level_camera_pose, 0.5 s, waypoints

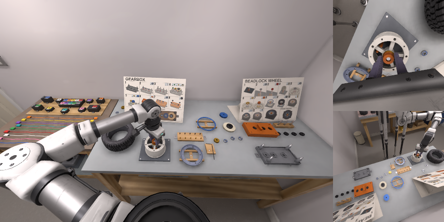R -63 537 363, 0 100 0, -74 0 67, 31. Base. Head 0 42. Camera 627, 0 67 74, 100 0 0
R484634341500600500426500567031 B500500500 E500500

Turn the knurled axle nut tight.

R484634341500600501402500521035
